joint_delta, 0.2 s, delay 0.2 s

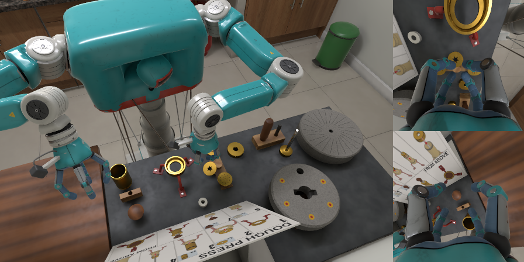R joints 73 74 -51 133 72 -86 -115, 447 -247 209, 55 5 -84, -82 -17 -55, 63, tips 0 -39 123, 38 0 123, 0 38 123, -38 0 123. L joints 78 33 -62 103 -97 99 -55, 415 69 98, 0 0 -100, -74 -67 0, 21, tips 0 18 120, 16 0 119, 0 -16 120, -15 0 119. Torso joints 403. Base. Camera 772 -101 769, -55 23 -81, 38 92 0

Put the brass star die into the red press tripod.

R500499500500500500500501t500500500i500500500m500500500r500500500 L500499501500501500501496t500495503i498500504m500502504r501500504 B500500500
